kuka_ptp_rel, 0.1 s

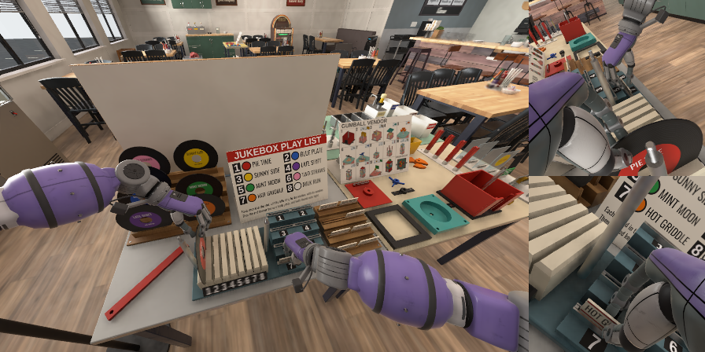R joints 59 43 -85 113 10 -52 60, 398 -51 56, 4 4 -100, 88 48 6, 8, tips 15 35 124, 21 59 125, 4 57 124, -13 57 122. L joints 81 68 -84 96 126 -59 -64, 385 230 177, -25 -17 -95, -25 96 -10, 9, tips 16 -34 124, 22 -58 125, 4 -58 125, -13 -56 121. Torso joints 483. Base. Head 6 42. Camera 141 9 641, 73 8 -67, 11 -99 0

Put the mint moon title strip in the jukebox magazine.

R: GRIP(15.5)
R: SET_middle({middle_x 0.1, middle_y 1.3, middle_z -0.1})
L: PTP_REL {A1 0.00, A2 -0.02, A3 0.00, A4 -0.06, A5 0.02, A6 -0.02, A7 -0.03}
L: GRIP(14.3)
L: SET_ring({ring_x 0.0, ring_y -0.9, ring_z 0.0})
